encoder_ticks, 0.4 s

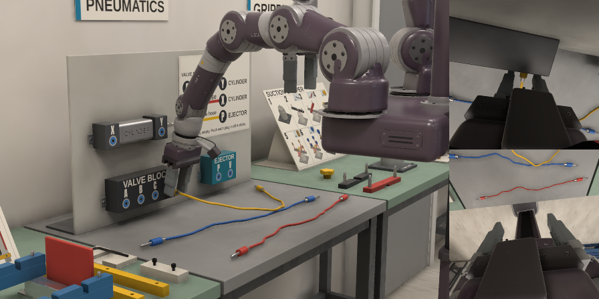R joints -34 1 6 130 0 43 34, 283 -41 346, 0 0 -100, 0 -100 0, 94. L joints -18 72 8 61 -7 25 19, 604 23 70, 25 -3 -97, -8 -100 1, 39. Torso joints 857. Base. Camera -421 1400 488, 53 -83 -18, -84 -54 0
1662,2059,2111,3527,2047,2542,2434,94,1842,2864,2140,2739,1970,2336,2268,39,857,0,0,2048

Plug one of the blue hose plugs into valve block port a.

1663,2060,2111,3527,2047,2542,2434,94,1845,2794,2169,2815,1962,2305,2279,39,857,0,0,2048
